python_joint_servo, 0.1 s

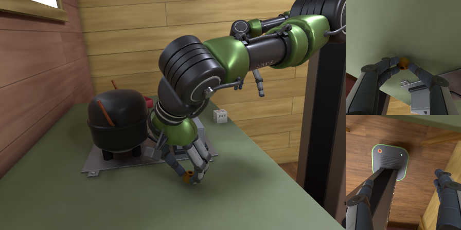R joints 2 -44 126 38 -94 72, 161 -155 911, 0 0 -100, 26 -97 0, 126, tips 0 -75 146, 12 74 147, -12 74 147. L joints 26 14 73 39 -86 115, 504 343 882, -22 -16 -96, 74 -67 -6, 17, tips 0 19 145, 12 -16 147, -12 -14 146. Torso joints 772. Base. Camera 564 766 1154, -8 -94 -32, -99 11 -8
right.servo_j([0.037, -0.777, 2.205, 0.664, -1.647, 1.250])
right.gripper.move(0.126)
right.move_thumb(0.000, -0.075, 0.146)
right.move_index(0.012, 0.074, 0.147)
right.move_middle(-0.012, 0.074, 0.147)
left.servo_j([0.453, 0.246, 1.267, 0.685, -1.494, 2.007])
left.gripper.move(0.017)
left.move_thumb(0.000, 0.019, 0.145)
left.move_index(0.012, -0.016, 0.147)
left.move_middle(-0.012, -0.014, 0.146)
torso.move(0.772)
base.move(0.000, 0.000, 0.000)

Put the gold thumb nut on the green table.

right.servo_j([0.037, -0.777, 2.205, 0.664, -1.646, 1.250])
left.servo_j([0.480, 0.165, 1.401, 0.759, -1.572, 1.689])
left.gripper.move(0.002)
left.move_thumb(0.000, 0.009, 0.142)
left.move_index(0.012, -0.006, 0.144)
left.move_middle(-0.012, -0.006, 0.143)
